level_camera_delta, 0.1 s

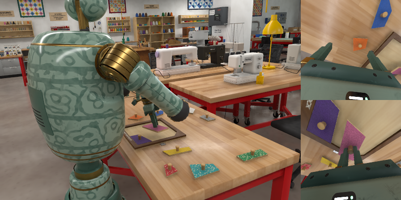R 3 471 1110, 22 98 -3, 19 -2 98, 16. L -138 412 1449, 0 100 1, 64 0 -77, 110. Base. Camera 547, -1 29 96, 100 5 0

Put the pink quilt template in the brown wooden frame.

R477516488498511502484 L500500500 B500500500
